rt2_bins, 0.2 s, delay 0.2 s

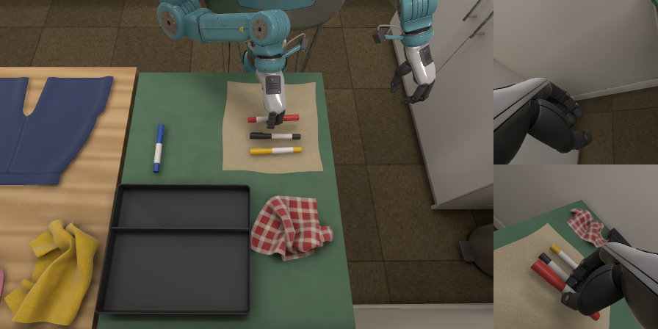R 397 -9 47, 0 0 -100, 100 4 0, 9, tips 16 32 124, 21 56 124, 4 56 125. L 339 330 66, 2 -3 -100, -82 -58 0, 25, tips 15 -27 125, 22 -66 125, 5 -67 126. Base. Camera 795 -90 699, -38 1 -93, 2 100 1

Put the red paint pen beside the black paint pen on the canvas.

0 136 128 121 129 128 126 255 128 128 128 128 128 128 128 128 128 128 128 128 128 128 128 189 128 128 128 128 128 128 128 128 128 128 128 128
